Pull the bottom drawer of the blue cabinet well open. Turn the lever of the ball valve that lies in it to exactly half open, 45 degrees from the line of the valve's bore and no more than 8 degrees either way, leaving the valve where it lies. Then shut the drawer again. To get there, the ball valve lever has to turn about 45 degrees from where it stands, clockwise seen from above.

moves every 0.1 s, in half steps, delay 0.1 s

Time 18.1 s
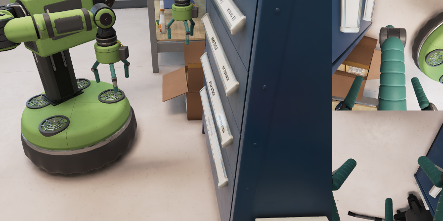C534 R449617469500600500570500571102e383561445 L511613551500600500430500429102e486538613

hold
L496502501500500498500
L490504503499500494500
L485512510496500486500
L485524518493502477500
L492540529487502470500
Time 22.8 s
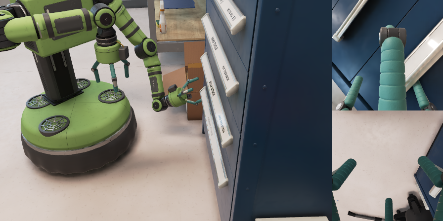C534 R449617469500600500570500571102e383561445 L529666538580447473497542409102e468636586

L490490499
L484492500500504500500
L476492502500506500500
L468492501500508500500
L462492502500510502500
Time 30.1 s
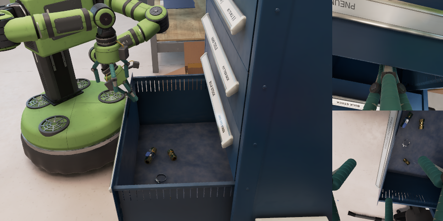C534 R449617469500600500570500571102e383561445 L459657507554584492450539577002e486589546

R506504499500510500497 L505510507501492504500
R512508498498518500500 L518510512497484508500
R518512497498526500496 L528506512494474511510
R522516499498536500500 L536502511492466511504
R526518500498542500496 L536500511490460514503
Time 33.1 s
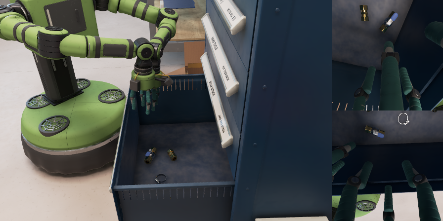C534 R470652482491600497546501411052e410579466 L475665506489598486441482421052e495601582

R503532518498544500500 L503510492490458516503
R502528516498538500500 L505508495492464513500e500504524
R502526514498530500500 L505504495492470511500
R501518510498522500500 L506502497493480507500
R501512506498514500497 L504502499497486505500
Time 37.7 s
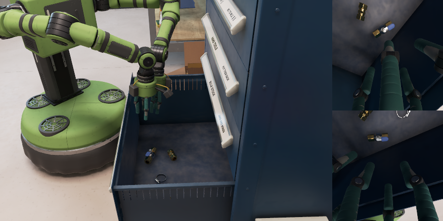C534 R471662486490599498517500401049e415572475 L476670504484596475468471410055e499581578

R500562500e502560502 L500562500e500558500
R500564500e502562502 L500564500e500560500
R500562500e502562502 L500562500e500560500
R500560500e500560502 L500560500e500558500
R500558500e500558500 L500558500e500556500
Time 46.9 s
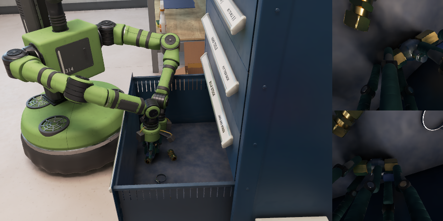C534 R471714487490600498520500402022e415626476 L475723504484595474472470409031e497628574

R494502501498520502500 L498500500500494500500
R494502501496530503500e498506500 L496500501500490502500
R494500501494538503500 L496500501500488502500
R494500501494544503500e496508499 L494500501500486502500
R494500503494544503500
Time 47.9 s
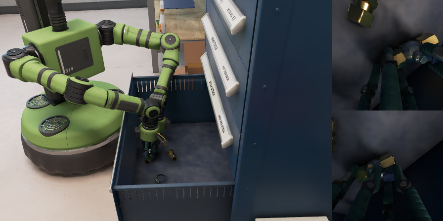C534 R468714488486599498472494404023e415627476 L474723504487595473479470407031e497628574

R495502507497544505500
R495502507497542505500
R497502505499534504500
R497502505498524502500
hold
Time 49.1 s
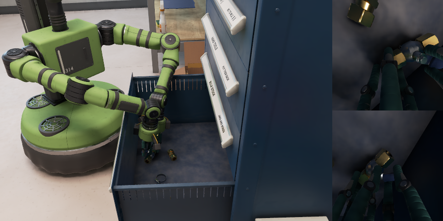C534 R467714489482598501444491418023e415628477 L474723504487595472479470407031e497628575

hold
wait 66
R500502500500502500525 L498500498500500500525
hold
hold
R500502500 L501504504
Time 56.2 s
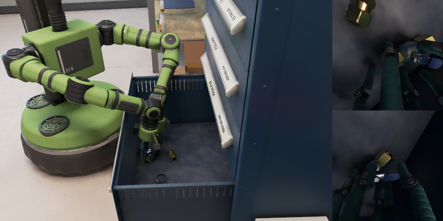C534 R467714489482598501443491418048e415628477 L474722504487595472479470407056e497627574

hold
hold
R500498500 L500498502
R500492500 L503488504
R502476500 L507466507
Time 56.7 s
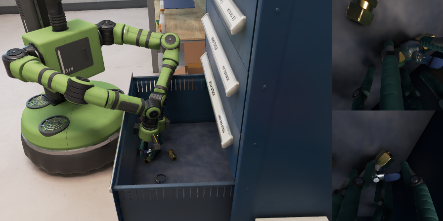C534 R467714489482598502443491419048e415628477 L474722504487595473479470407056e498627575

R506454497500500498500 L513436508
R511436492 L520410509
R516422487499500496500 L527390504502500500500e509438533
R522416485499500496500 L530380496504500497494
R525414480499500494500 L528374484503500495500
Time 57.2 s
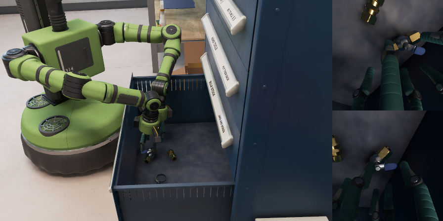C534 R470701487484599501443492419048e415619474 L479703505487595473479471407055e500617582

R527414480499500494500 L519372477505498491486e498430498
R529414476499500494500 L506372473506496485500e491420477
R533416475499500494503 L490372473509494478488e487418468
R534418473499502492500 L472376478510494472500e479414457
R534418473499502492500 L457380482510492470486e470410448
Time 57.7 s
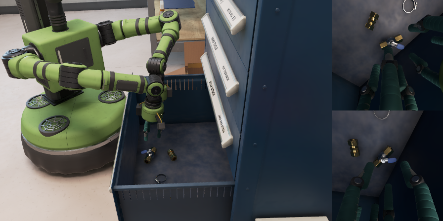C534 R476682482489599501442494419051e415610474 L479675500500597477479478405030e498600578

R534418469499500492500 L443384486509492468500
R534418469499500490505 L434392490509490466489
R532418467499500490500 L422398493509490466500
R527418466498500488509 L410410493509492466490
R521418463498500488500 L398426495507492469500
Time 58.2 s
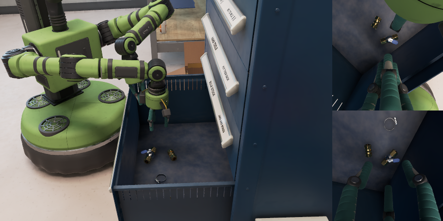C534 R483664475496600500441497419064e416603478 L464651498526595485482489402002e487580564

R504424459498500488521 L394460495507494469500
R481432456500500488500 L398508497507494469500e397460394
R466442459501500490524 L419550498510494470500e403488391
R466452465501500492500 L445574500509494476500e421512404
R480460473501500494508 L470570500508496485500e445524429
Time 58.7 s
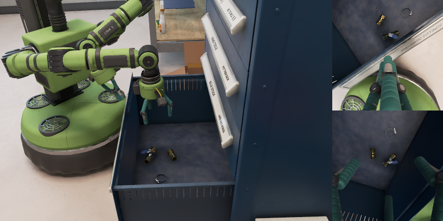C534 R480649466505600499441502419099e408594469 L445652497548587493485500401002e466572542

R491472481 L484554500505498491500e467524454
R498482488 L492532499
L496516501500498498500
hold
hold
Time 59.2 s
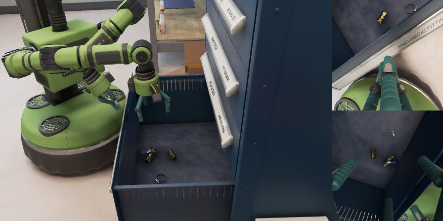C534 R479645464506600500441503419102e406592467 L442660497552585495487502401002e462576535

R500500500
hold
L504500499
L510500501
L522500501502500498500
L538500500501500496500
L559500499501500494500
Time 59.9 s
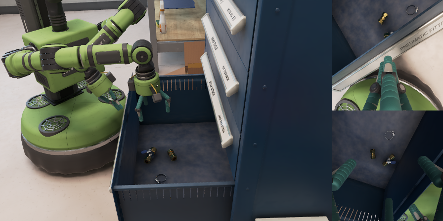C534 R479645464506600500441503419102e406592467 L446660498553585496487503401002e463576536

L581500500499500492500
L601502501500500488500
L634502501499496482500
L478502499501500504510e489500492
L429500500499502510504e472498478
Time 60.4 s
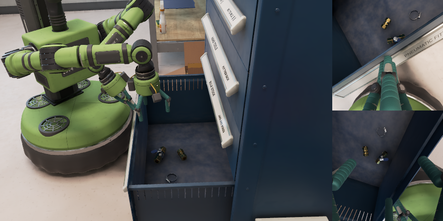C534 R479645464506600500441503419102e406592467 L461660497556583495487503401006e471576543

hold
L484498502
hold
hold
hold
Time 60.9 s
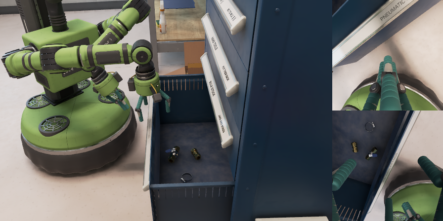C534 R479645464506600500441503419102e406592468 L450660498552585494485503401002e466576539

L512502500501498496495
L530502500501498490500
L559502499501498478500
L581500500500498470500
L591500501501496465500
L587500501501496467500
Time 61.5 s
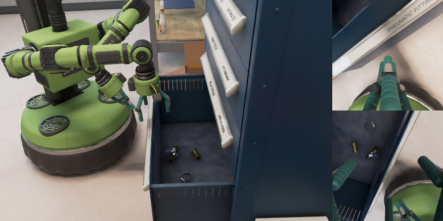C534 R479645464506600500441503419102e406592468 L461660498563578496487505401002e466576539

L565500501500496476500
L544500500499498482500
L524500500
L516500500
L516500500
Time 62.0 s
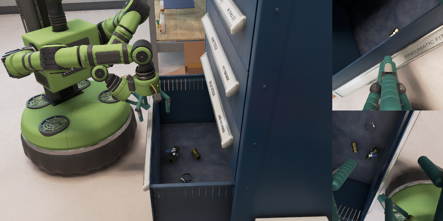C534 R479645464506600500441503419102e406592468 L472660498574567497490507401002e466577538

L522500501
L531500502
L540500500e514496516
L559500501e521498521
L573500501e536510527
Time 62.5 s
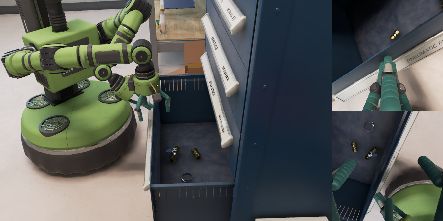C534 R479644464506600500441503419102e406592467 L476660498573568497489507401002e469576541

L583500500e556530536
L585500502499498496500e565542543
L589500501e563544545
L591500501e557544546
L591500501e547534544
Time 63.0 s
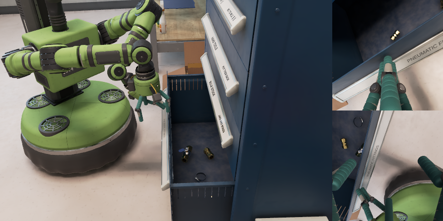C534 R479645464506600500441503419102e406592467 L492660498574567497490507401002e481583550

L591500501e543534544
L591500501e538534541
L591500501e532530538
L591500501e527528534
L591500501499500496500e527534532
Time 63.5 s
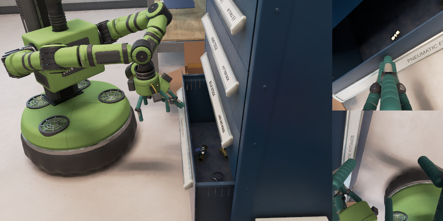C534 R479645464506600500441503419102e406592467 L510660498574567497490507401002e489590558

L587500501e524532529
L581500500
L573500499
L563500501
L553500500
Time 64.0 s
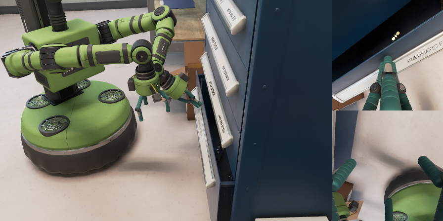C534 R479645464506600500441503419102e406592467 L526661498575566497490507401002e493594563

L542500500
L530500500
L522500501500498498500
hold
hold
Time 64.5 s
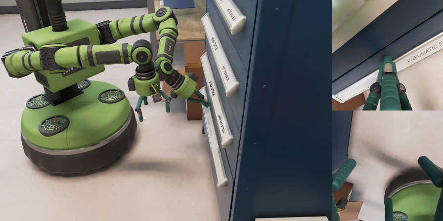C534 R479645464506600500441503419102e406592467 L533661498575566497490507401002e493595564

L504500499
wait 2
L496498499
L486496500500500500514
L464488499
L441482499500500500540
L425476499500500500540e486472488
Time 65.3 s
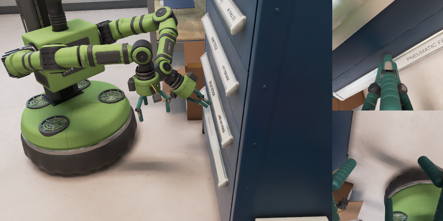C534 R479645464506600500441503419102e406592467 L530659498576565497491507401020e493594564

L419474500500500500540
L425474499500500500537
L437478499500500500535
L455484498
L472490500
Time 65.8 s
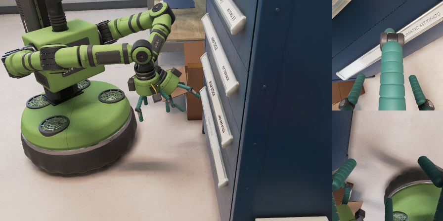C534 R479645464506600500441503419102e406592468 L514654498576565497490507401102e490589561

L484494500
hold
hold
hold
hold
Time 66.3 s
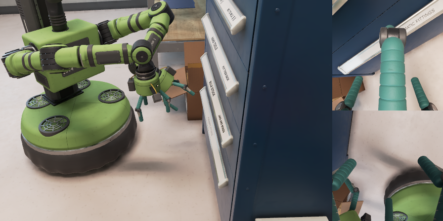C534 R479645464506600500441503419102e406592467 L511653498576565497490507401102e490589560

hold
hold
hold
hold
hold
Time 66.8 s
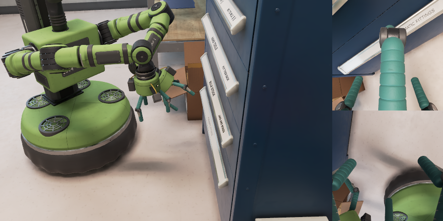C534 R479645464506600500441503419102e406592467 L511653498576565497490507401102e490589560

hold
hold
hold
hold
hold
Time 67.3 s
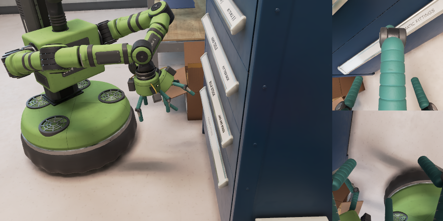C534 R479645464506600500441503419102e406592467 L511653498576565497490507401102e490589560

done
